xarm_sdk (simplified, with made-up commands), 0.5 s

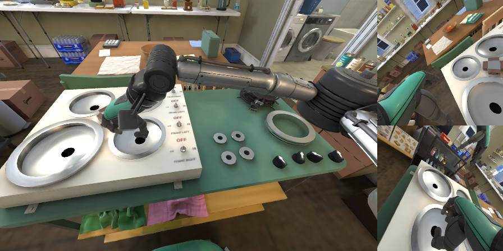R 449 92 900, 4 1 -100, 33 94 2, 20, tips 16 22 106, 17 71 108, 6 44 74, -10 41 66, -22 39 59. L 517 380 1024, 0 0 -100, -100 0 0, 96, tips 15 12 123, 21 -106 124, 4 -106 125, -13 -107 122, -28 -104 102. Base. Head -10 33. Camera 192 -15 1196, 67 -14 -73, -17 -98 4
right.set_servo_cartesian([449.2, 91.8, 900.2, 178.8, 2.3, 160.7])
right.set_gripper_position(176)
right.move_thumb(16.5, 22.4, 106.4)
right.move_index(17.3, 71.1, 107.5)
right.move_middle(6.2, 43.5, 74.3)
right.move_ring(-9.8, 40.6, 66.0)
right.move_little(-21.5, 39.0, 59.4)
left.set_servo_cartesian([516.9, 379.7, 1024.2, 179.8, 0.0, -90.0])
left.set_gripper_position(850)
left.move_thumb(15.0, 12.0, 123.1)
left.move_index(21.1, -105.7, 124.2)
left.move_middle(4.0, -106.2, 125.3)
left.move_ring(-12.5, -106.9, 121.5)
left.move_little(-28.1, -104.4, 102.2)
base.move(0.0, 0.0, 0.0)
head.move(-9.9, 33.0)

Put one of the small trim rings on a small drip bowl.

right.set_servo_cartesian([467.3, -34.2, 896.9, 179.2, 1.8, 162.1])
right.move_thumb(16.5, 22.2, 106.2)
right.move_index(17.3, 71.2, 107.6)
right.move_middle(6.2, 43.6, 73.6)
right.move_ring(-9.8, 40.6, 65.6)
right.move_little(-21.4, 39.0, 59.8)
left.set_servo_cartesian([516.8, 379.8, 1023.9, 179.8, 0.0, -90.0])
base.move(0.0, 0.1, 0.0)
